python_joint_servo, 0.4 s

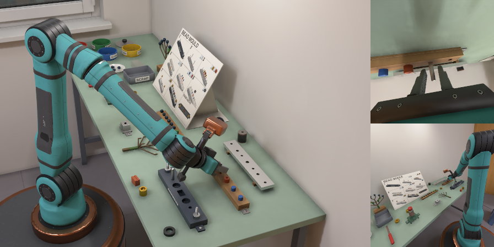R joints 43 0 124 67 52 -108, 610 -295 48, 74 29 -60, -37 93 0, 29. Camera 130 -1571 1050, 23 82 -52, 97 -26 1
arm.servo_j([0.754, -0.001, 2.168, 1.171, 0.901, -1.878])
arm.gripper.move(0.029)

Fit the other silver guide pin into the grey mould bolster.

arm.servo_j([0.755, -0.001, 2.167, 1.170, 0.902, -1.877])
arm.gripper.move(0.000)
